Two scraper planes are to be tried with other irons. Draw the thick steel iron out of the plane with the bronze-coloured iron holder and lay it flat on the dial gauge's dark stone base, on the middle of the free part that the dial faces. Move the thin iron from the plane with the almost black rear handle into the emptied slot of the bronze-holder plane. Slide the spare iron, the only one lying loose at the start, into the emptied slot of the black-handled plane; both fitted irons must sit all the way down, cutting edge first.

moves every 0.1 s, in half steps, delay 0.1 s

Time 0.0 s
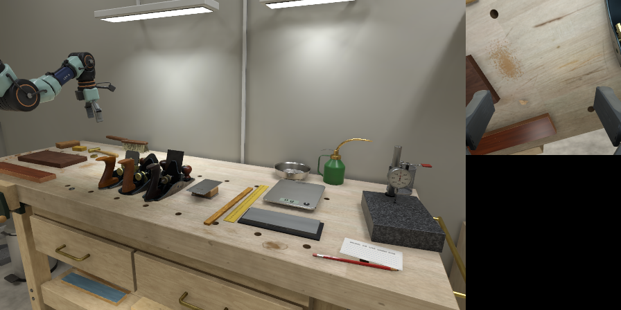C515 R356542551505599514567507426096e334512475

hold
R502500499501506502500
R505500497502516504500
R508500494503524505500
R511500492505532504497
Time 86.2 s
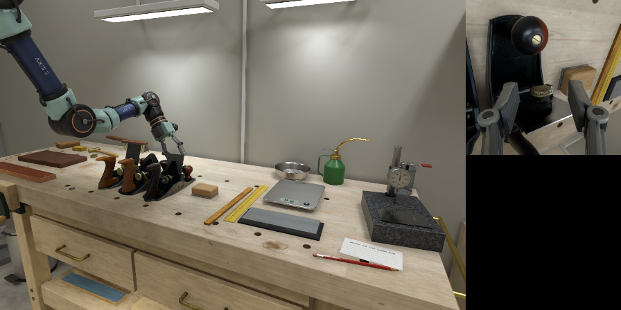C515 R447570514547586480583450477056e382530460

R506480503534496513509
R506478503534496513500
R506476503534496513509
R506474503535496511500
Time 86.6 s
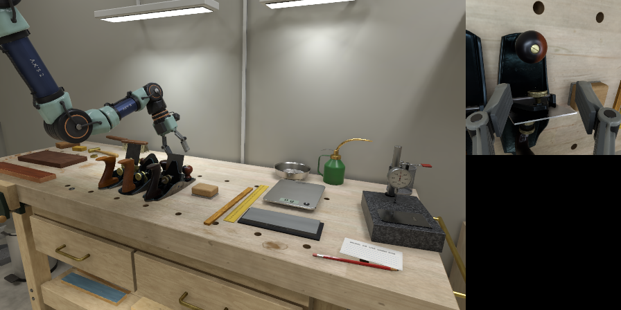C515 R448565515538593505589466469070e382532453

R506468503534498509509
R506464503534500509500
R506460503536502508510
R505460502536502508500
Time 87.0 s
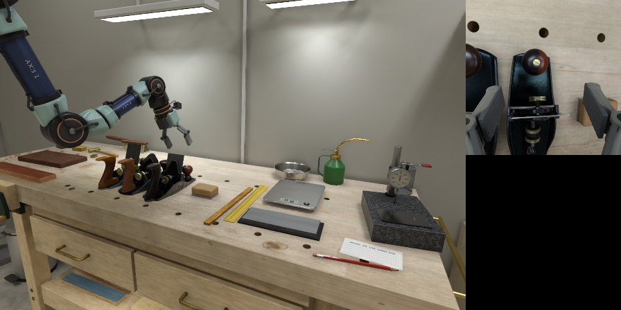C515 R450557516532590530590481462084e382534448

R505460502536502508509
R507460501534502509500
R505466502529502507505
R505474502522502504500
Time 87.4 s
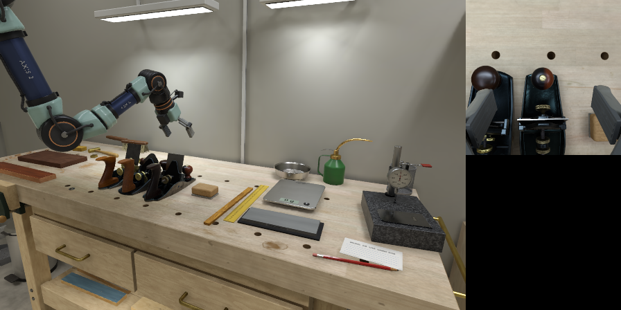C515 R451549516527582551590496458096e382535443

R503484501514502501500
R502492499507500501500
hold
hold
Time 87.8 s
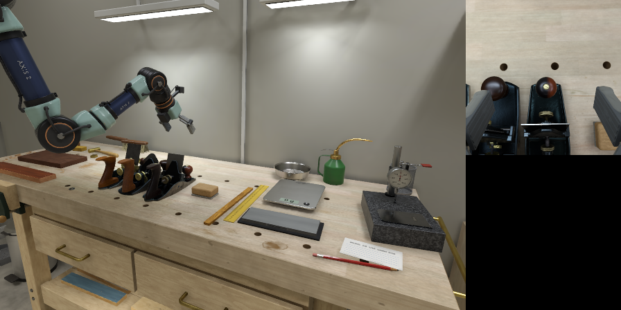C515 R451546516527578556590500457096e382535442

hold
hold
hold
hold
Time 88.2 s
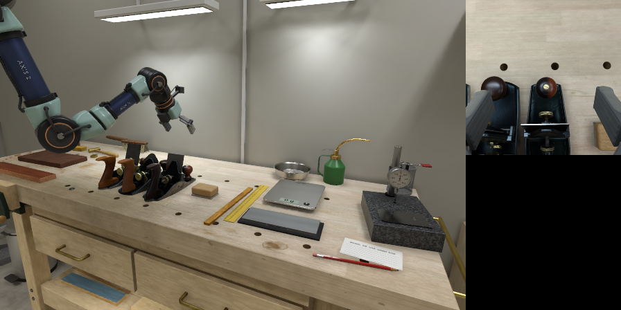C515 R451547516527578556590500457096e382535442

hold
hold
hold
hold
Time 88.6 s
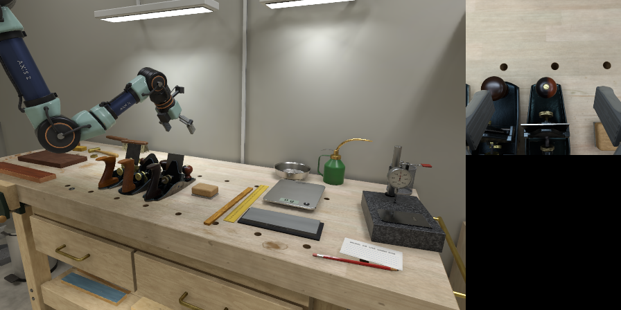C515 R451547516527578556590500457096e382535442

done
